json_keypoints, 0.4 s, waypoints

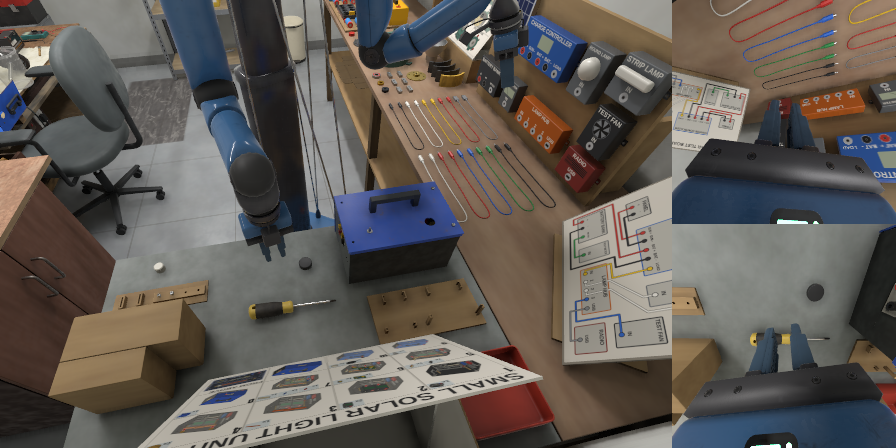R 385 -271 133, 1 1 -100, 23 97 1, 22. L 395 434 316, 31 21 -93, -57 82 0, 16. Base. Camera 811 -401 726, -53 37 -76, 58 81 -1
{"right": {"points": [384.2, -272.0, 252.9, 380.0, -291.5, 132.8, 389.6, -251.0, 133.1]}, "left": {"points": [357.6, 408.2, 427.2, 384.6, 448.2, 315.9, 405.0, 419.0, 316.1]}, "base": [0.0, 0.0, 0.000]}

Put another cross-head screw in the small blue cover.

{"right": {"points": [337.4, -365.4, 216.8, 343.8, -385.4, 96.9, 330.6, -345.9, 96.8]}, "left": {"points": [357.8, 408.1, 427.2, 384.8, 448.2, 315.9, 405.2, 419.0, 316.0]}, "base": [-0.1, -0.1, 0.000]}
